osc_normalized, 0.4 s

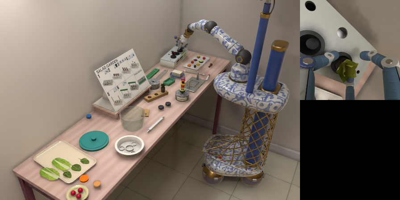R 723 -299 964, 48 -13 -87, 20 -95 25, 50, tips 0 -34 146, 28 16 146, -28 16 146. Base. Camera -441 2019 2074, 45 -70 -55, -84 -54 0

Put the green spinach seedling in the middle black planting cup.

[-0.019, 0.009, 0.067, 0.000, 0.000, 0.000, 0.21, 0.000, -0.009, -0.001, 0.012, 0.008, 0.000, -0.010, 0.006, 0.002, 0.000, 0.000, 0.000]
